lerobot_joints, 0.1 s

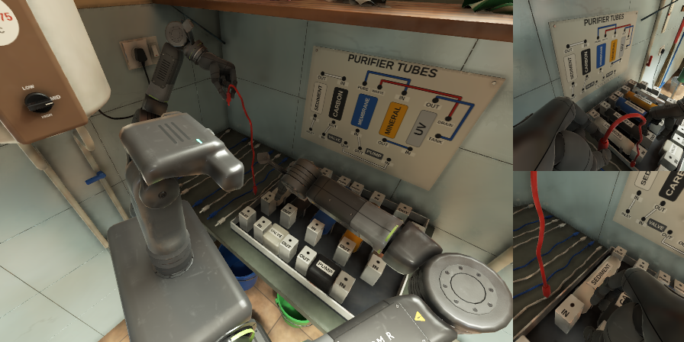R joints 114 17 -88 113 -101 61 -98, 378 127 1047, -17 30 -94, 88 48 0, 30, tips 15 25 124, 24 69 126, 6 69 125, -10 41 66, -21 39 60. L joints 130 74 -68 79 125 -104 27, 357 382 1285, -16 -58 -80, -97 26 0, 3, tips 15 -34 124, 16 -58 126, 7 -45 63, -10 -43 55, -22 -42 50. Torso joints 238. Base. Camera 28 -249 1569, 43 63 -65, 82 -57 0
{"right_j1.pos": 114.1, "right_j2.pos": 17.0, "right_j3.pos": -87.9, "right_j4.pos": 112.6, "right_j5.pos": -101.4, "right_j6.pos": 60.7, "right_j7.pos": -97.6, "right_grip.pos": 31, "right_thumb_x.pos": 15.1, "right_thumb_y.pos": 24.6, "right_thumb_z.pos": 124.2, "right_index_x.pos": 23.9, "right_index_y.pos": 68.9, "right_index_z.pos": 125.7, "right_middle_x.pos": 5.9, "right_middle_y.pos": 69.4, "right_middle_z.pos": 125.4, "right_ring_x.pos": -10.3, "right_ring_y.pos": 40.5, "right_ring_z.pos": 66.0, "right_little_x.pos": -21.4, "right_little_y.pos": 39.3, "right_little_z.pos": 59.7, "left_j1.pos": 129.9, "left_j2.pos": 74.2, "left_j3.pos": -67.9, "left_j4.pos": 79.4, "left_j5.pos": 125.2, "left_j6.pos": -103.6, "left_j7.pos": 26.8, "left_grip.pos": 3, "left_thumb_x.pos": 15.3, "left_thumb_y.pos": -34.0, "left_thumb_z.pos": 124.3, "left_index_x.pos": 15.7, "left_index_y.pos": -57.9, "left_index_z.pos": 126.0, "left_middle_x.pos": 6.7, "left_middle_y.pos": -45.1, "left_middle_z.pos": 62.8, "left_ring_x.pos": -9.8, "left_ring_y.pos": -42.9, "left_ring_z.pos": 55.4, "left_little_x.pos": -21.7, "left_little_y.pos": -42.4, "left_little_z.pos": 50.2, "t1.pos": 238.0, "forward.pos": 0.0, "left.pos": 0.0, "turn_left.pos": 0.0}

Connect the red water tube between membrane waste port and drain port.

{"right_j1.pos": 111.9, "right_j2.pos": 9.2, "right_j3.pos": -90.8, "right_j4.pos": 108.6, "right_j5.pos": -107.7, "right_j6.pos": 60.0, "right_j7.pos": -93.2, "right_grip.pos": 31, "right_thumb_x.pos": 15.2, "right_thumb_y.pos": 23.9, "right_thumb_z.pos": 124.3, "right_index_x.pos": 23.9, "right_index_y.pos": 68.1, "right_index_z.pos": 125.2, "right_middle_x.pos": 6.0, "right_middle_y.pos": 69.4, "right_middle_z.pos": 125.4, "right_ring_x.pos": -10.4, "right_ring_y.pos": 40.7, "right_ring_z.pos": 65.8, "right_little_x.pos": -20.6, "right_little_y.pos": 39.3, "right_little_z.pos": 60.0, "left_j1.pos": 129.9, "left_j2.pos": 74.3, "left_j3.pos": -67.9, "left_j4.pos": 79.3, "left_j5.pos": 125.2, "left_j6.pos": -103.7, "left_j7.pos": 26.7, "left_grip.pos": 0, "left_thumb_x.pos": 17.0, "left_thumb_y.pos": -50.9, "left_thumb_z.pos": 118.3, "left_index_x.pos": 18.7, "left_index_y.pos": -39.5, "left_index_z.pos": 119.0, "left_middle_x.pos": 6.6, "left_middle_y.pos": -45.1, "left_middle_z.pos": 62.1, "left_ring_x.pos": -10.1, "left_ring_y.pos": -43.5, "left_ring_z.pos": 55.1, "left_little_x.pos": -22.0, "left_little_y.pos": -42.6, "left_little_z.pos": 49.9, "t1.pos": 237.9, "forward.pos": 0.0, "left.pos": 0.0, "turn_left.pos": 0.0}
